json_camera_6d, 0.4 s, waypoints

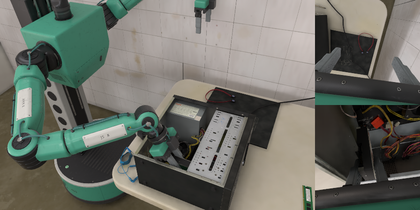R 76 202 932, 54 77 35, 45 -61 65, 25. L 199 -349 1181, 6 75 66, 45 -61 65, 110. Camera 915, -7 -75 -66
{"right": {"position": [0.076, 0.202, 0.932], "rotation": [-0.717, 0.192, 0.671, 0.447, -0.612, 0.653], "gripper": 0.025}, "left": {"position": [0.199, -0.349, 1.181], "rotation": [-0.888, -0.258, 0.380, 0.455, -0.610, 0.649], "gripper": 0.110}}

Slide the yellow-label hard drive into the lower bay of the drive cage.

{"right": {"position": [0.086, 0.204, 0.927], "rotation": [-0.714, 0.196, 0.672, 0.447, -0.611, 0.653], "gripper": 0.000}, "left": {"position": [0.199, -0.349, 1.182], "rotation": [-0.888, -0.257, 0.380, 0.455, -0.610, 0.649], "gripper": 0.110}}
